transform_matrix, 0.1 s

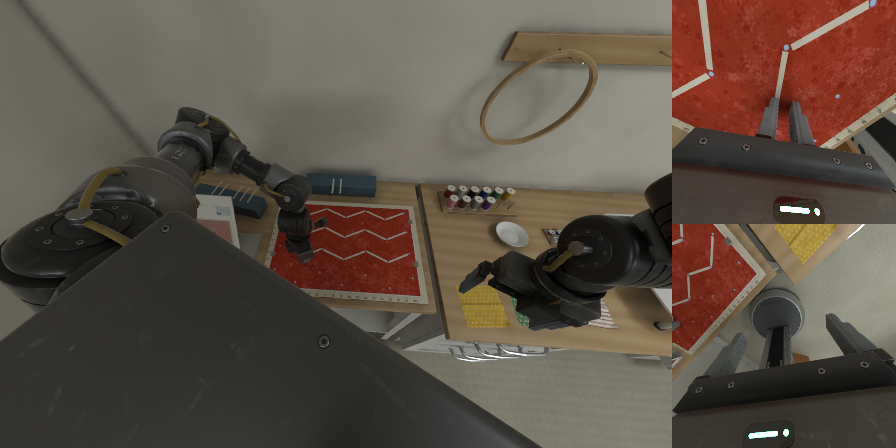R 354 -155 1108, 0 0 -100, 0 -100 0, 110. L 338 304 827, 0 -2 -100, -58 -81 2, 16. Base. Head 32 56. Camera 110 37 1520, 47 30 -83, 53 -85 0
right matrix: 1.000 0.000 0.001 0.354 0.000 -1.000 0.003 -0.155 0.001 -0.003 -1.000 1.108; gripper: 0.110
left matrix: 0.811 -0.584 -0.003 0.338 -0.584 -0.811 -0.019 0.304 0.009 0.017 -1.000 0.827; gripper: 0.016
base: 0.000 0.000 0.000
head: 0.558 0.978

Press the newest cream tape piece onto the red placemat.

right matrix: 1.000 0.000 0.001 0.354 0.000 -1.000 0.002 -0.154 0.001 -0.002 -1.000 1.108
left matrix: 0.822 -0.570 -0.004 0.347 -0.570 -0.822 0.000 0.315 -0.004 0.002 -1.000 0.849
